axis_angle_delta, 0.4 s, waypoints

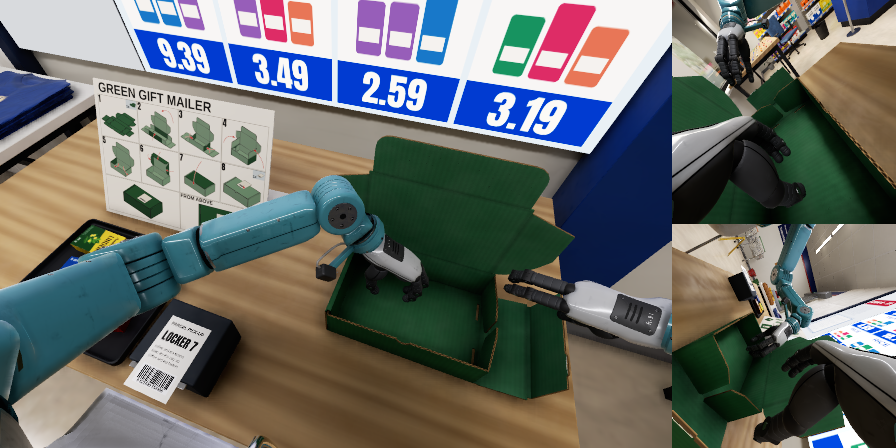R 458 -188 149, 48 34 -81, 0 92 39, 81, tips 15 -1 125, 21 95 126, 4 95 125. L 450 25 61, 0 0 -100, -16 99 0, 42, tips 15 -18 124, 21 -75 125, 4 -75 125. Base. Head 19 50. Camera 146 25 595, 61 21 -77, 33 -94 0

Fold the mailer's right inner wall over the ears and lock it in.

right position: 1.8 -4.2 0.6; rotation: 0.78 0.62 0.09 17.1; gripper: 9.6; thumb: 0.0 -1.2 -0.2; index: 0.0 1.1 -0.1; middle: 0.0 1.0 0.0
left position: 0.0 0.0 -3.2; rotation: -0.15 -0.91 -0.38 1.5; gripper: 4.2; thumb: 0.0 0.0 0.0; index: 0.0 0.0 0.0; middle: 0.0 0.0 0.1
base: -0.1 0.1 0.0
head: 0.1 0.0
